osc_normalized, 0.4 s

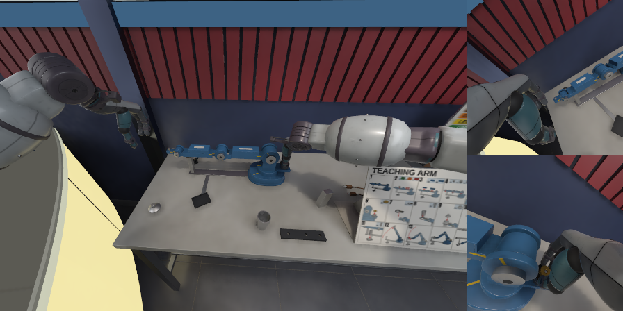R 800 -224 966, 3 1 -100, 96 -27 2, 24, tips 19 35 153, 30 80 154, 5 79 153. L 659 380 1173, 0 -1 -100, -100 0 0, 59, tips 22 -18 153, 30 -97 155, 6 -97 155. Base. Head 3 39. Camera 187 5 1481, 78 4 -63, 5 -100 0

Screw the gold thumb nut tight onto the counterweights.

[-0.005, -0.005, 0.001, -0.035, -0.017, 0.703, 0.61, -0.003, -0.010, -0.003, 0.000, -0.006, 0.000, 0.000, 0.007, 0.001, 0.000, 0.000, 0.000, 0.000, 0.000, 0.000, 0.02, 0.000, 0.000, 0.000, 0.000, 0.000, 0.000, 0.000, 0.000, 0.000, 0.000, 0.000, 0.000, 0.000, 0.000]
